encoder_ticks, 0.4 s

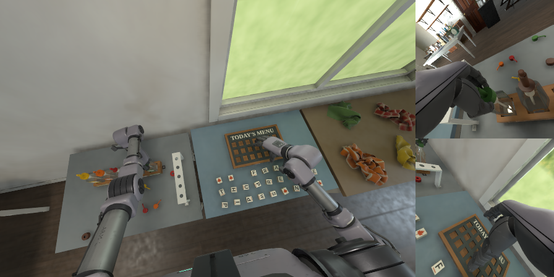R joints -27 42 131 35 -58 1, 350 -330 1092, 0 0 -100, 91 42 0, 96, tips 15 -12 123, 26 105 124, 5 106 125, -16 106 122, -40 102 103. L joints 39 5 32 13 -108 -167, 452 323 951, 0 0 -100, 95 31 0, 30, tips 15 -24 124, 23 -70 125, 5 -68 125, -12 -43 56, -28 -40 51. Torso joints 702. Base. Camera 215 -11 1789, 35 -7 -93, -20 -98 0
1736,2521,3541,2451,1385,2063,96,15,-12,123,26,105,124,5,106,125,-16,106,122,-40,102,103,2497,2109,2414,2196,818,152,30,15,-24,124,23,-70,125,5,-68,125,-12,-43,56,-28,-40,51,702,0,0,2048

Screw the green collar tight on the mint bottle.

1736,2519,3542,2451,1384,2062,96,15,-12,123,26,105,124,5,106,125,-16,106,122,-40,102,103,2450,2159,2518,2376,818,399,33,15,-23,124,23,-72,125,5,-69,125,-12,-42,56,-28,-39,51,702,0,0,2048
